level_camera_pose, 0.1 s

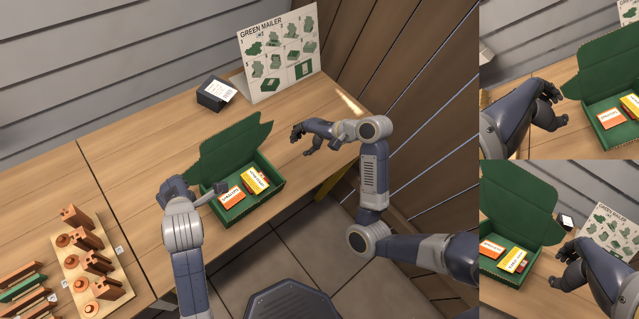R 243 702 473, -23 97 -6, -61 -9 79, 40, tips 15 19 124, 21 74 126, 4 74 125, -12 75 122, -28 76 110. L -86 679 287, 20 95 26, 63 8 -78, 33, tips 15 -24 124, 21 -71 125, 4 -72 125, -12 -71 122, -27 -73 109. Base. Camera 896, 6 86 51, 100 -7 0
R561676368477597494439491579040t500500500i500500500m500500500r500500500l500500500 L479670322520595526563508422033t500500500i500500500m500500500r500500500l500500500 B500500500

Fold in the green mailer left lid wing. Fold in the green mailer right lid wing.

R559670378473596489444494582037t499500500i500499500m500499500r500498500l500498500 L473663333525593526569502428026t500494499i500504500m500503500
